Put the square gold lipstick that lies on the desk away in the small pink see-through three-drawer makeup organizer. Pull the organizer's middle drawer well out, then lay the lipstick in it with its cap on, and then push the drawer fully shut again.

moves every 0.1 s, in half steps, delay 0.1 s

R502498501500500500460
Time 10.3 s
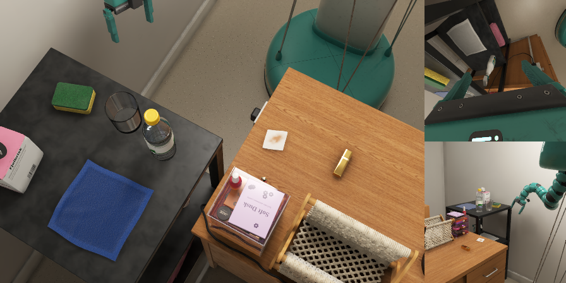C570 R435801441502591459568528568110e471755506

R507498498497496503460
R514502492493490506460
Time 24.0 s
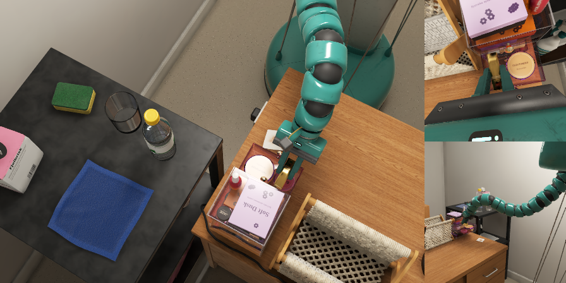C570 R532808342473584453413500550022e552766427

R501538496
R501542498
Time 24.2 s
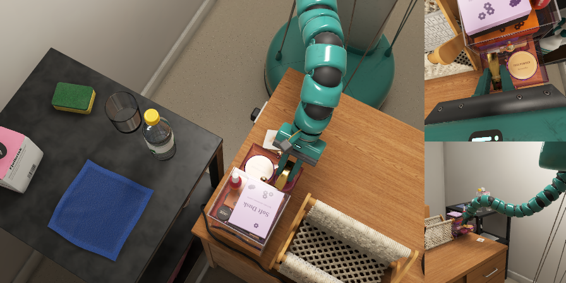C570 R532812342473584453413500550022e552766427

R503534499
R502524501500500500510
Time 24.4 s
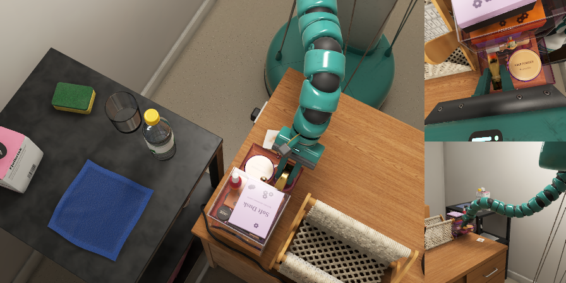C570 R532816341473584453413500550022e553768427

R501512503500500500505
R501504503
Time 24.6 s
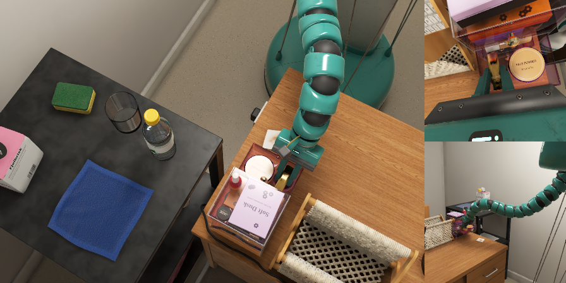C570 R532819341473584453413500550022e553769427

hold
R502498501
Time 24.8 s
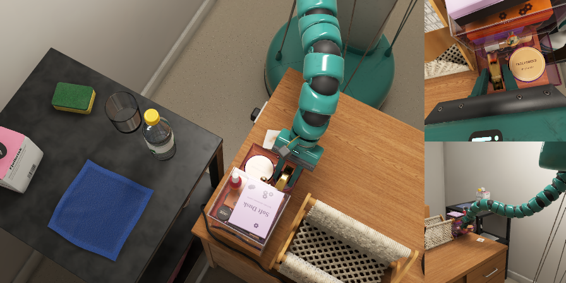C570 R532819341473584453413500550029e553769427

hold
hold
hold
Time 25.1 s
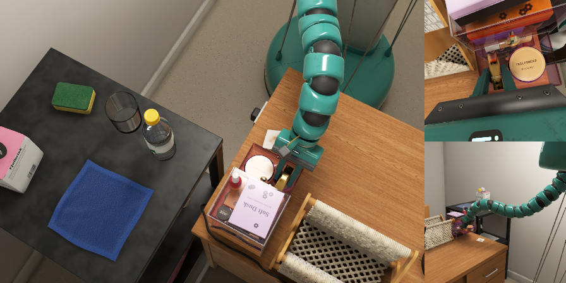C570 R532819341473584453413500550027e553769427

R503486503
R505470509500500500516
R506452517499500502500
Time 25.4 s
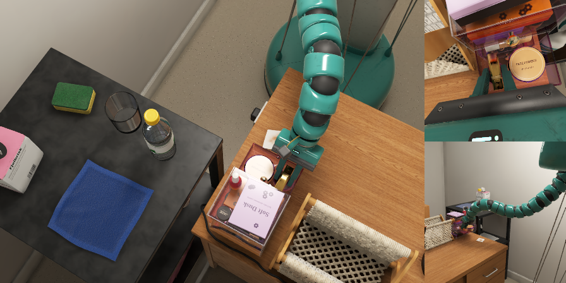C570 R533818341473584453413500550027e553769427

R508444529497500503500
R509460555492500503500e482522551
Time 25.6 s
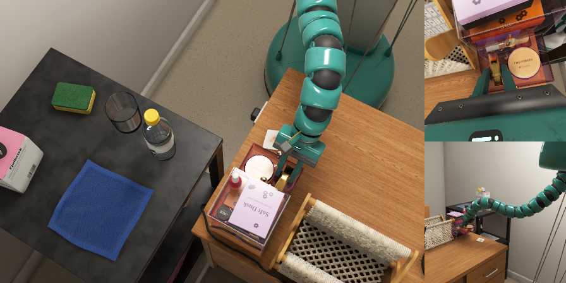C570 R533813343472584453413500550027e553769428

R506484578489500506500e478546579
R503506585487500510500e481558591
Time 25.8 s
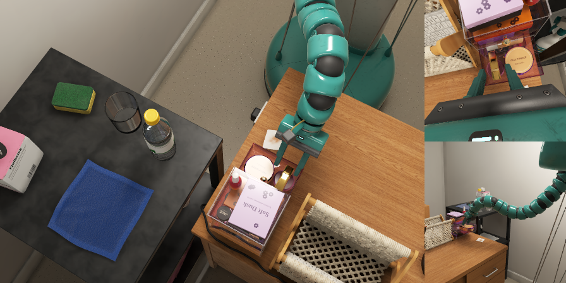C570 R534809348472582450413500550043e552771433

R502522576484500509500
R502530550486500508500
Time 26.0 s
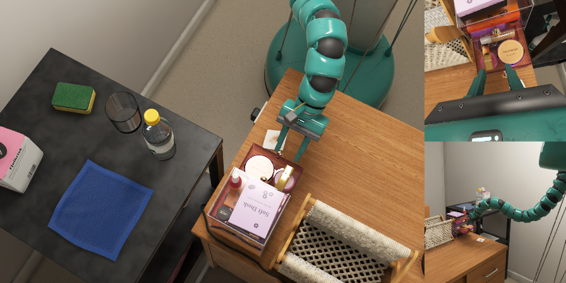C570 R534808357469579446413500550043e550777443

R498532521491500505500
R499520502
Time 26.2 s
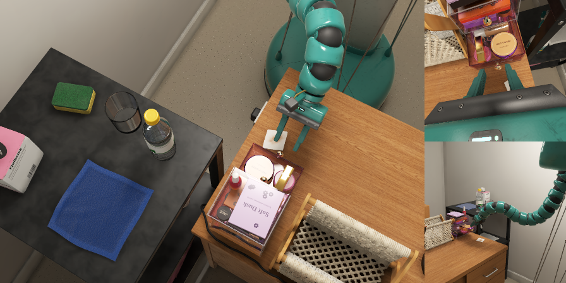C570 R534812363467575442413500550043e549782452

R502512501499502502500
hold
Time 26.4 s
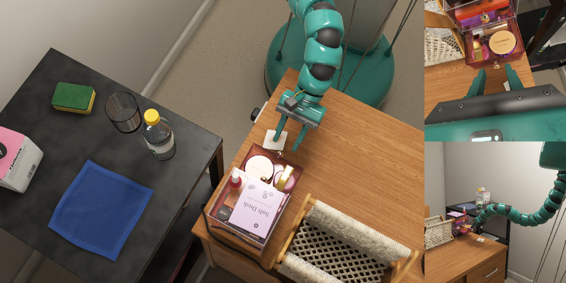C570 R534814363466574441413500550043e549784453

hold
hold
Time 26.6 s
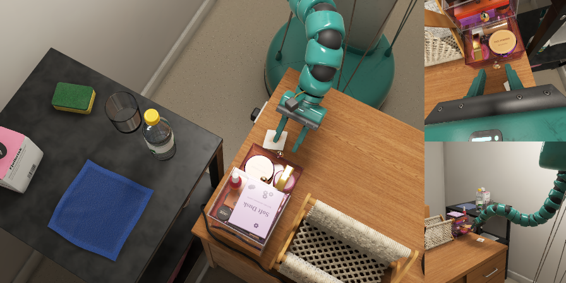C570 R534815363466573441414500550043e549784453

R500506500
R497514497
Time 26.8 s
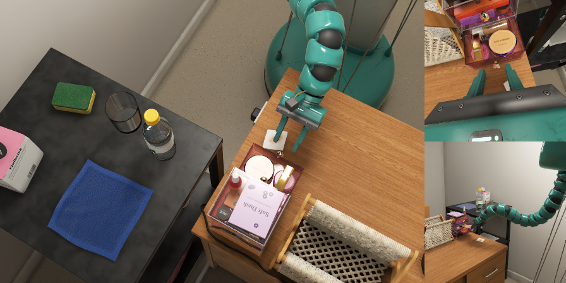C570 R534815363466573441414500550043e549784453

R495526490500498500500
R491534484
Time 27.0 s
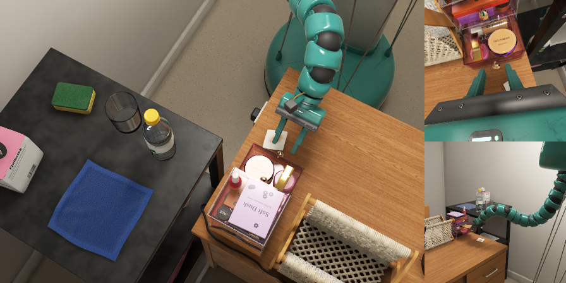C570 R534817362466573441414500550043e549785453

R481530471
R476516456
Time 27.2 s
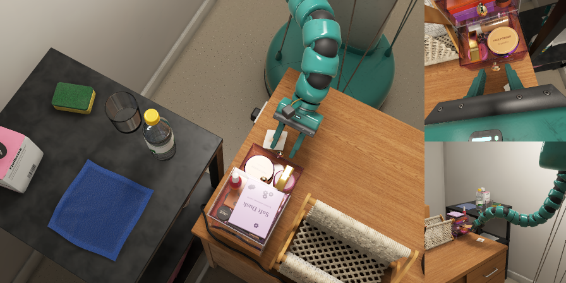C570 R532821360466574441413500550043e549786452

R471504448
R469496443
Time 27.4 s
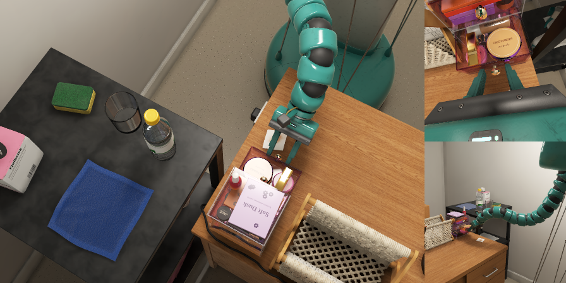C570 R529823355466574441413500550043e548785449

R467498442
R469496443498500499500
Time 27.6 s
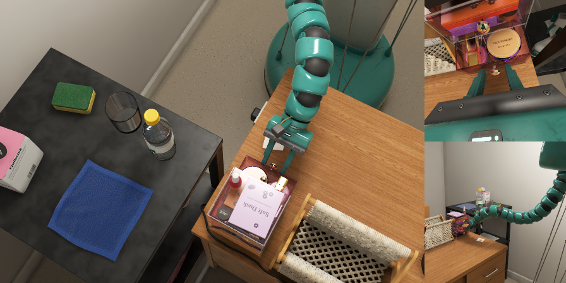C570 R526822349466573441413500550043e548782443

R474496451
R479496462
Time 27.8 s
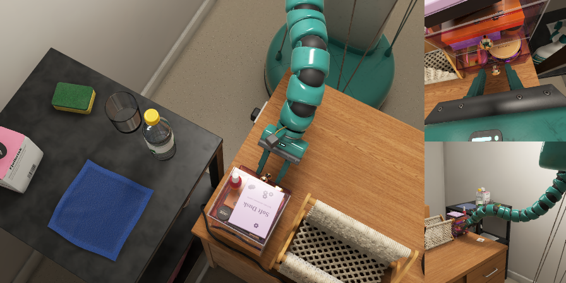C570 R522823343466573441413500550043e547779437

R485496473
R491496484
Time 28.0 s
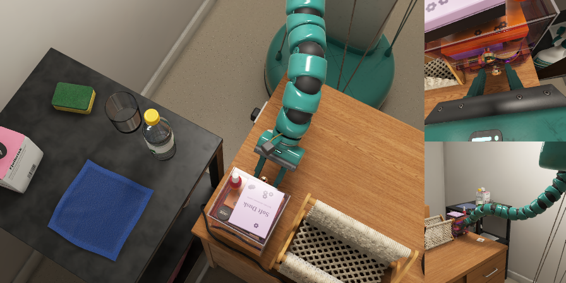C570 R520823339466573441413500550043e547776433

R497498492
hold
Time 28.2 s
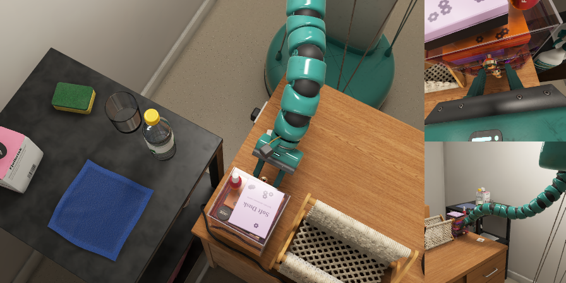C570 R519822338467573441413500549043e547775431

hold
R505494510
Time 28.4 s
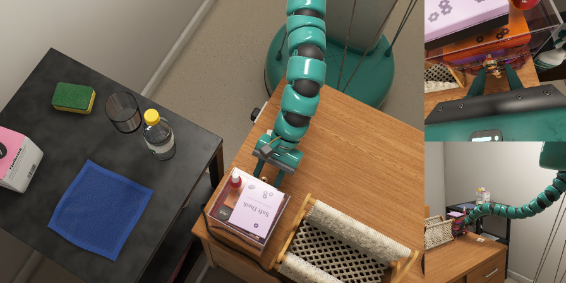C570 R519822337467573441413500549043e547774431

R512486524499502502537
R526472544
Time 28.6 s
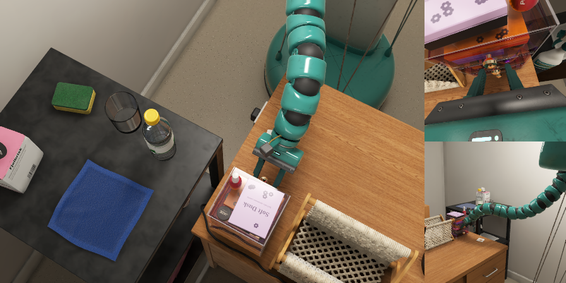C570 R520821339466573441413500550043e546775432

R536452557497500503500e494516554
R539442565497500503500e493512555
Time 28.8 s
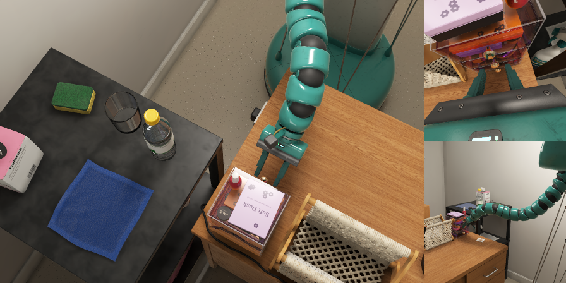C570 R523817344466573441413500550043e547777436

R538434562497500503500
R529446548497502501500
